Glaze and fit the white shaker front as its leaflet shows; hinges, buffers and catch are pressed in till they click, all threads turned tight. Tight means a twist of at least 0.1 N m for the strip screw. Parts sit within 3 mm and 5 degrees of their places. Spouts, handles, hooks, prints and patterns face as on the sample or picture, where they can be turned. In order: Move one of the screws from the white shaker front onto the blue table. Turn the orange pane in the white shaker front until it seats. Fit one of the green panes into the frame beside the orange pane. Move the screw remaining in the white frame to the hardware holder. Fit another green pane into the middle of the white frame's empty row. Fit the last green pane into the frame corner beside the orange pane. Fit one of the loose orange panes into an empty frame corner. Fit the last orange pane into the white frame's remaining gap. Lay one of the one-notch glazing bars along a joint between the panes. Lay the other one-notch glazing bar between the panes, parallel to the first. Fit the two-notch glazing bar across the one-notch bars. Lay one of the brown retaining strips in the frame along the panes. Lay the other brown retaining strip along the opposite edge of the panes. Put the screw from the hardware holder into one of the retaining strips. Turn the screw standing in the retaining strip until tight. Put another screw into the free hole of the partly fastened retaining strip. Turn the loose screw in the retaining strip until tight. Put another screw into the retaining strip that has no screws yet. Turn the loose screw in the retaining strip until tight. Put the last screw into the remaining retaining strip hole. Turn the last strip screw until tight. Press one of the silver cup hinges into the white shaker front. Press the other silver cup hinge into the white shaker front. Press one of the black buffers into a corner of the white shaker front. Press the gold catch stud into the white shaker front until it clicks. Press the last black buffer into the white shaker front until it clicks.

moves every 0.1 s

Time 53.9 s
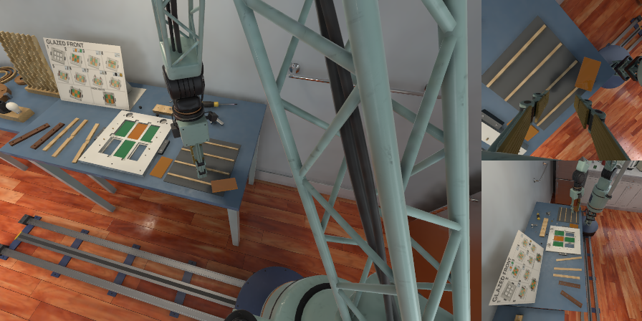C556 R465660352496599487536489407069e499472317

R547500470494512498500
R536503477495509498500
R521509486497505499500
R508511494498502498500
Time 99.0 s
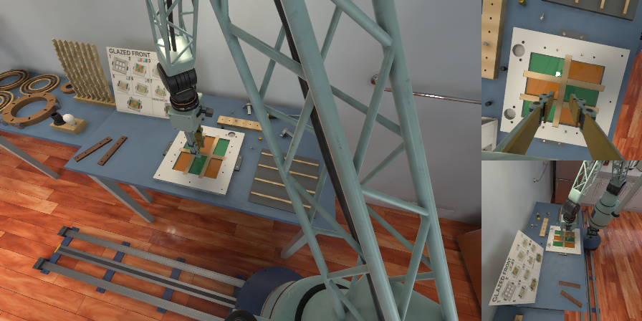C556 R457666380499600501481501402042e492482326

R448492504500480499500
R441498505500476500500
R437501505500474500500
R437500505500475501500
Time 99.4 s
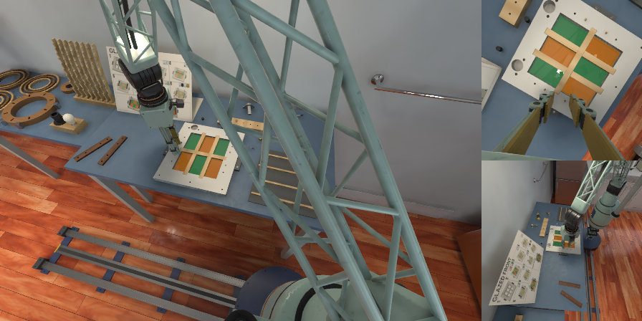C556 R429663382502600500520500402042e480488324

R437500505500475502500
R438501505500475502500
R437501505500474502500
R437501505501474502500
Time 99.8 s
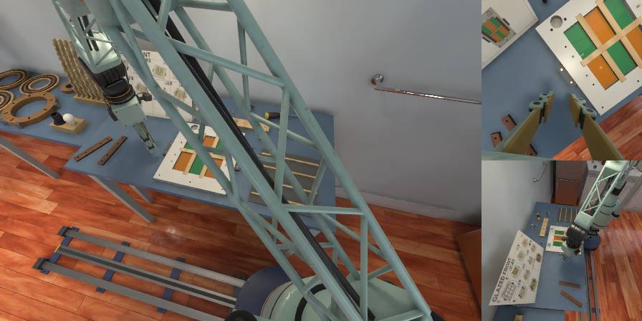C556 R402663384502600499555498417042e465498323

R437501506501475502500
R437501505501475502500
R437501505501475503500
R438501505501475503500
